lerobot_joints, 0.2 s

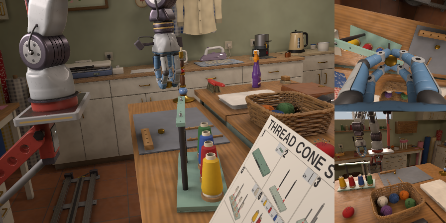R joints 29 18 121 0 41 -132, 608 -219 285, 1 0 -100, -22 98 0, 0, tips 19 -5 146, 18 9 146, -18 5 145, -18 -3 145. Torso joints 523. Base. Camera 500 -1141 458, 10 96 -27, 99 -13 -8
{"j1.pos": 29.3, "j2.pos": 18.5, "j3.pos": 120.5, "j4.pos": 0.4, "j5.pos": 40.7, "j6.pos": -132.1, "grip.pos": 0, "thumb_x.pos": 19.1, "thumb_y.pos": -5.5, "thumb_z.pos": 145.5, "index_x.pos": 18.4, "index_y.pos": 9.3, "index_z.pos": 145.6, "middle_x.pos": -18.4, "middle_y.pos": 5.4, "middle_z.pos": 145.2, "ring_x.pos": -18.4, "ring_y.pos": -3.4, "ring_z.pos": 145.0, "t1.pos": 523.5, "forward.pos": 0.0, "left.pos": 0.0, "turn_left.pos": 0.0}

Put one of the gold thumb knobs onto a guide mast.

{"j1.pos": 34.2, "j2.pos": 23.0, "j3.pos": 112.6, "j4.pos": -0.2, "j5.pos": 44.0, "j6.pos": -144.5, "grip.pos": 0, "thumb_x.pos": 18.1, "thumb_y.pos": 4.1, "thumb_z.pos": 140.8, "index_x.pos": 18.4, "index_y.pos": -5.3, "index_z.pos": 139.3, "middle_x.pos": -18.4, "middle_y.pos": -6.9, "middle_z.pos": 139.3, "ring_x.pos": -18.4, "ring_y.pos": 9.1, "ring_z.pos": 139.0, "t1.pos": 523.4, "forward.pos": 0.0, "left.pos": 0.0, "turn_left.pos": 0.0}
